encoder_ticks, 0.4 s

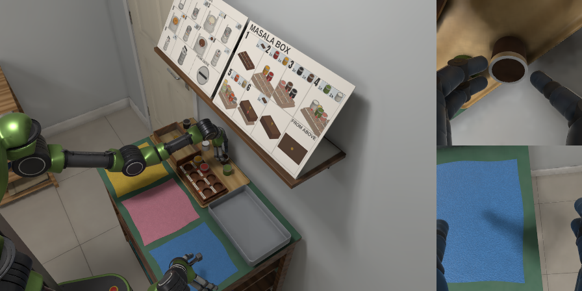R joints 7 18 116 57 -113 82, 598 -162 133, 53 21 -82, 37 -93 0, 126, tips 0 -75 146, 12 74 147, -12 74 147. L joints 16 52 48 -19 -62 -127, 810 431 59, 24 -14 -96, 51 86 0, 44, tips 0 31 145, 12 -30 147, -12 -30 147. Torso joints 509. Base. Camera 554 -700 1343, 14 68 -72, 98 -20 0
2132,2255,3368,2699,767,2980,126,0,-75,146,12,74,147,-12,74,147,2228,2643,2597,1829,1341,600,44,0,31,145,12,-30,147,-12,-30,147,509,0,0,2048

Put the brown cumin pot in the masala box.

2132,2255,3368,2699,767,2980,126,0,-75,146,12,74,147,-12,74,147,2229,2643,2571,1825,1365,609,44,0,31,145,12,-30,147,-12,-30,147,509,0,0,2048
